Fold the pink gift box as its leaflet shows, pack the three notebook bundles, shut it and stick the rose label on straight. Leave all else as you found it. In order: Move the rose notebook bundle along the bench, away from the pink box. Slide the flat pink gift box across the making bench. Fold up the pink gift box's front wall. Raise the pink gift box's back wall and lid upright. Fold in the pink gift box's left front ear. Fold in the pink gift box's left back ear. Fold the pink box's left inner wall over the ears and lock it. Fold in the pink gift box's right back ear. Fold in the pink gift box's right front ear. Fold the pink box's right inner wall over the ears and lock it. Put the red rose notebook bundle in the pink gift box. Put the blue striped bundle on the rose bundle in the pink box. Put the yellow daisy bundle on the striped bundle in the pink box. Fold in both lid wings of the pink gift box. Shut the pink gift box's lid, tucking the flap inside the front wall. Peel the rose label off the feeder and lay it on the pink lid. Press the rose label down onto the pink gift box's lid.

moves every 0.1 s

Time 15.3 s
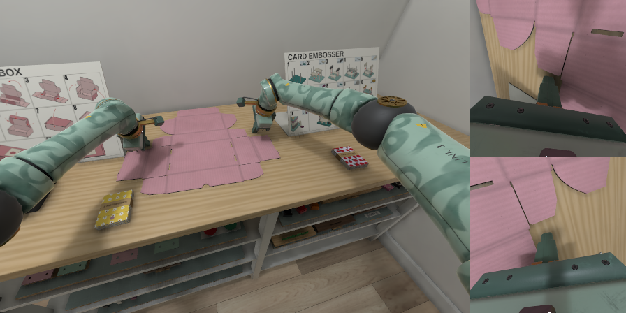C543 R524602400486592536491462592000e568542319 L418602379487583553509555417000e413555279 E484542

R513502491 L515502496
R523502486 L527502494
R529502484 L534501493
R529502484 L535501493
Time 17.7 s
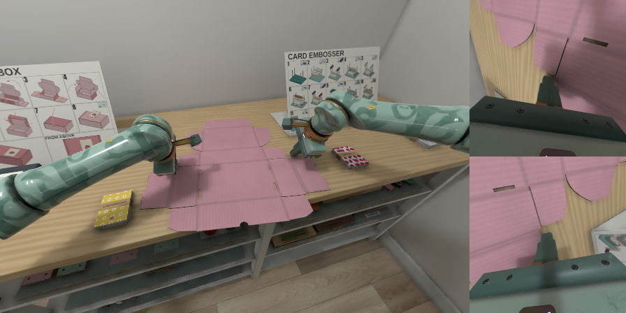C543 R552599363485592535491463593000e615538297 L451598351487584553508554416012e405558273 E484542

R456492505484496512528 L529491463496503493514
R444498506480495515500 L538497454496504491500
R443499506479495516512 L540498451496504491513
R447499505481496516500 L541498450495504490500
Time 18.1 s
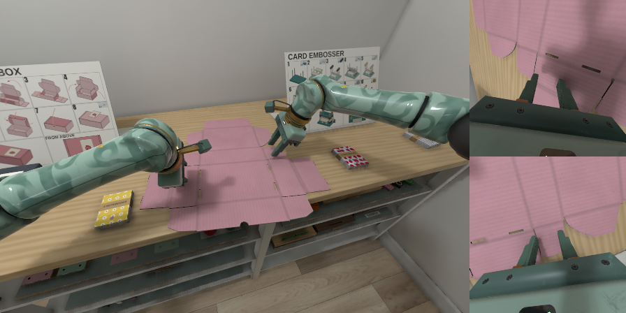C543 R535597365469594513491483598039e600540308 L463596337498587550510550414038e403558272 E484542

R453501504484496514500 L541497450495504490512
R467508501490498508500 L541498451495504490500
R481513499 L541498451495504491513
R493513499 L541498451495504491500
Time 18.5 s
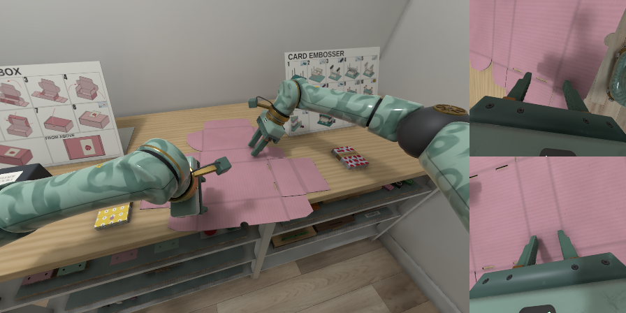C543 R517600367454589494488501599040e588544314 L482595315514589543511542410064e405558274 E484542

R498509500 L539501453496504491500
R500505500 L528518471502503494500
R500505499500500500500 L515534493507501498500
L506531516508500500500
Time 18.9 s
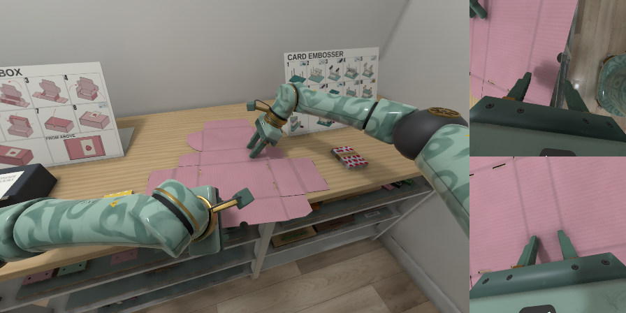C543 R517602367454588494488500599040e587545315 L493600303522587543511542410064e410565275 E484542

L501516528506500501500
L499496520504500501500
L499480506503500500500
L499465502
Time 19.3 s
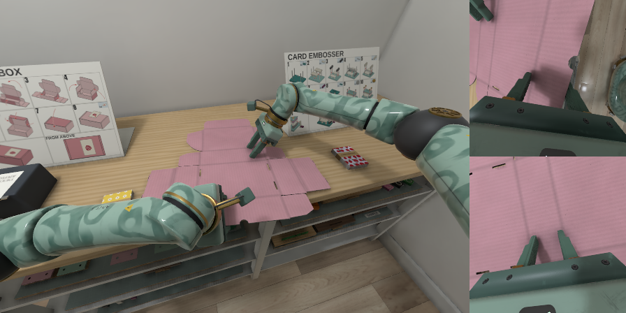C543 R517602367453588495488500599040e587545315 L494602310522584550511549414064e411566274 E484542

L499457504
L498450510e502465510
L498446516499500500500e503463509
L497445524498500500500e504462508
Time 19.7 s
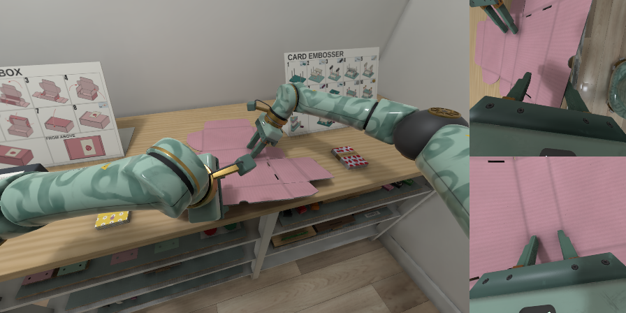C543 R517602367453588494488500599040e587545315 L493583314522584550511549413064e411553278 E484542

R500505499 L497448530497500500500e507465507
L496452537496500500500e510471507
L495459541494500499493
L493473539493500499500
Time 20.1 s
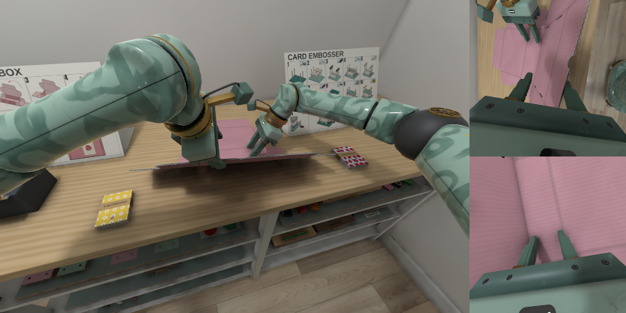C543 R517602367453588494488500599040e587545315 L492563328522587544511543410057e416540281 E484542

L492485533494500499481
L494494520496500499500
L497499508499500499462
hold
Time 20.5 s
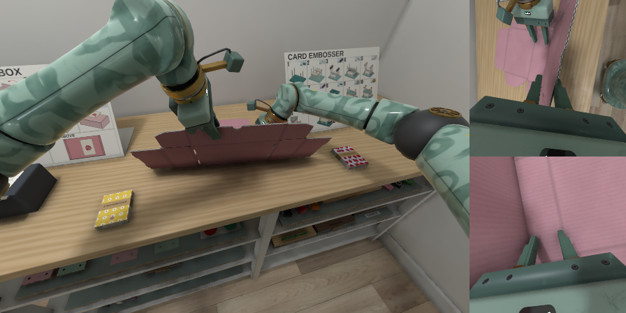C543 R517602367453588494488500599040e587545315 L490559337523589538511536407008e419538282 E484542

hold
hold
hold
hold
R513490502500502502505 L499500499498499500500
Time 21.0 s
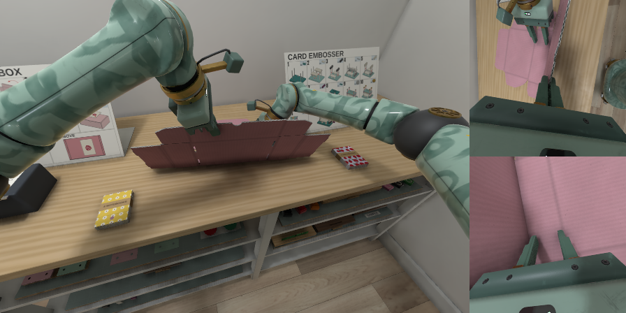C543 R517602367453588494488500599040e587545315 L490559337524589538510537408003e419538282 E484542

R526477505499507505522 L500502495495499499500
R538472508497514512500 L501512481486499498500
R542478508496520517539 L502524466475500497500
R542485509495524520500 L501537463468500496500
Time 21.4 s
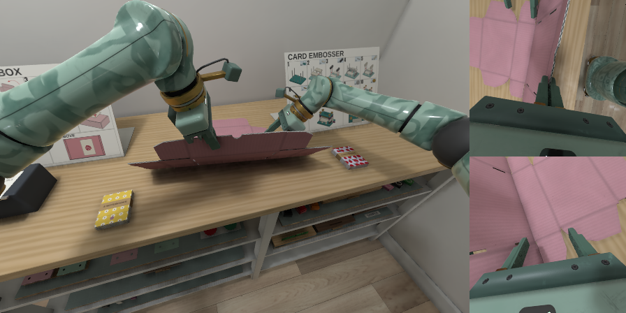C543 R532592370438578504511504599079e601545308 L490566328526595517512514402003e418538282 E484542

R536489511495524521511e537509473 L501545467465500496500
R523496513494523522500 L500549476468500497500
R509504515494521524510 L499549483473500497500
R497511517494520525500 L499543491479500498500
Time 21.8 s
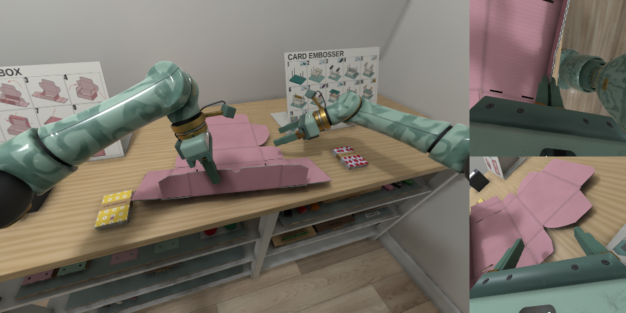C543 R540592376420556522538520590100e612551299 L490586319531592477511472405002e420546282 E484542

R493513517494518523500 L499535496484500499500
R495509511496512515500 L500519499491500500500
L500507499497500500500
hold
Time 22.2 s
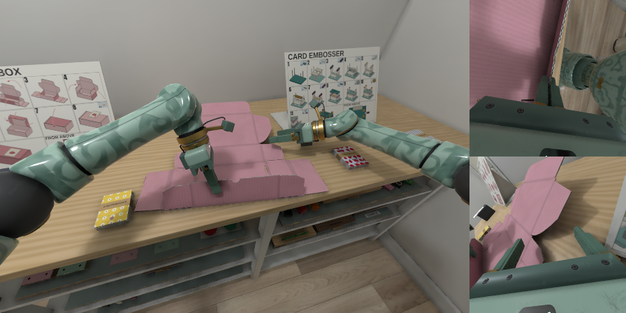C543 R538595380415542531546531583100e612559297 L490593319532589468511462408002e424552283 E484542

hold
hold
hold
R477501498
R457500495501499500500
